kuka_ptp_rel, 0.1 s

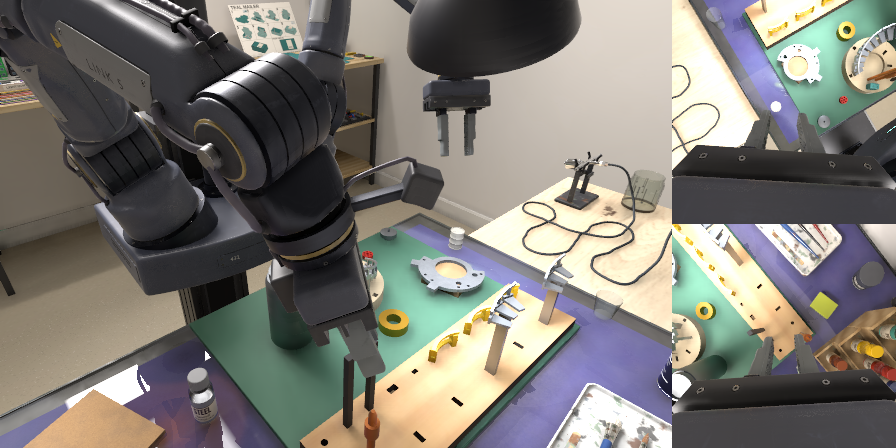R joints 1 37 10 73 -12 60 -46, 598 -156 192, 19 28 -94, 82 -57 -1, 27. L joints -14 -10 -32 122 -5 45 -54, 359 301 199, 35 -24 -91, -57 -82 0, 35. Torso joints 445. Base. Camera 795 -361 488, -66 56 -51, 65 76 0

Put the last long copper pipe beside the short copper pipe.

R: PTP_REL {A1 0.60, A2 1.06, A3 0.06, A4 -1.17, A5 0.11, A6 0.34, A7 -1.28}
L: PTP_REL {A1 0.01, A2 -0.06, A3 -0.01, A4 0.04, A5 -0.02, A6 0.00, A7 -0.01}
